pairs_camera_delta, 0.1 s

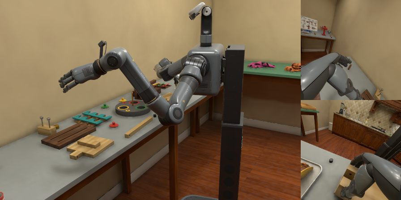R 244 -118 2313, 20 84 51, 77 18 -61, 66, tips 17 3 124, 27 86 125, 6 86 124, -13 41 63. L -315 -86 1212, -47 30 83, 79 -28 55, 96, tips 17 13 122, 29 -106 123, 6 -107 125, -18 -107 121. Base. Camera 712, -4 -95 -31

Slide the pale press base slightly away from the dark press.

R: position x=+18 y=-2 z=+1 rotation rx=+0.1 ry=-3.2 rz=-1.5 grip=-15 thumb thumb_x=+2 thumb_y=+30 thumb_z=-3 index index_x=-1 index_y=-15 index_z=-1 middle middle_x=+0 middle_y=-15 middle_z=-3 ring ring_x=+0 ring_y=+0 ring_z=-3 | L: position x=+1 y=+0 z=+0 | base forward=+0 left=+0 turn_left=+0.0
